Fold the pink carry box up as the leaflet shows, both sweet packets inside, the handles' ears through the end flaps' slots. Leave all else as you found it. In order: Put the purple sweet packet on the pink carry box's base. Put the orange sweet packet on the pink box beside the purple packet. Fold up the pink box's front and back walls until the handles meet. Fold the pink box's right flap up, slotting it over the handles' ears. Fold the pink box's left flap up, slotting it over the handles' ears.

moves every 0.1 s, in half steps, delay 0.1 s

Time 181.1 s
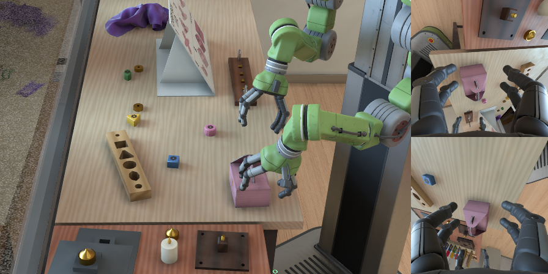C535 R546759646477591467596528510080t518452646i518548647m482548647r482452647e594736727 L544759579471591528404472490085t518551647i518450647m482450647r482550647e620729605

done
